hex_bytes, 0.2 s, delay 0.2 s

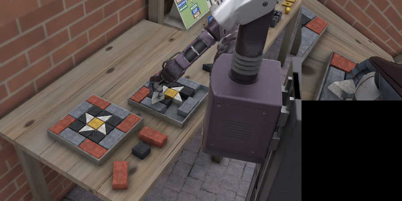R 23 915 1104, 0 100 -1, -56 1 83, 24, tips 12 20 104, 20 57 105, 5 56 105, -8 36 47, -18 35 43. Base. Camera 1002, 0 65 76, 100 0 0

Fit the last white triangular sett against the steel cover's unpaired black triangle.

74086282880B813965E46800800800800800800800800800800800800800800800800800800
